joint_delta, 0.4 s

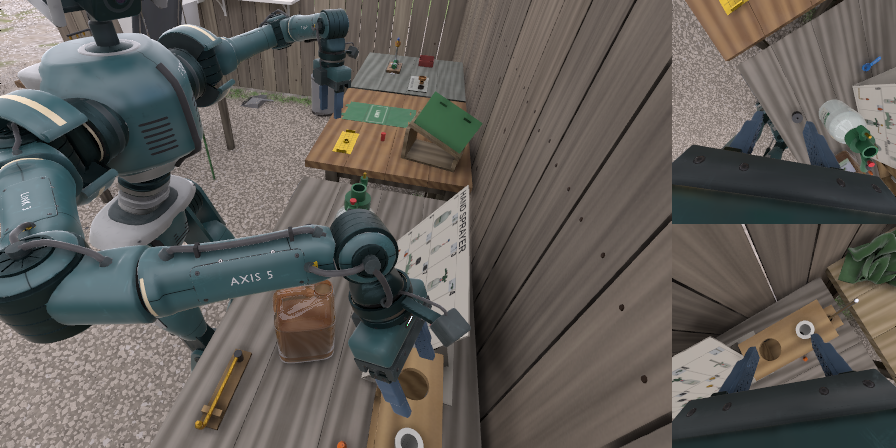R joints 95 43 -90 69 73 -75 45, 657 -345 314, 43 -15 -89, -30 -95 1, 73. L joints 99 75 -82 119 -79 104 -85, 365 329 342, 0 -1 -100, 76 -65 0, 56. Torso joints 439. Base. Camera 594 -553 746, -16 72 -68, 97 25 3

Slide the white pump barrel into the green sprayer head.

R458453513325528527393494 B500500500
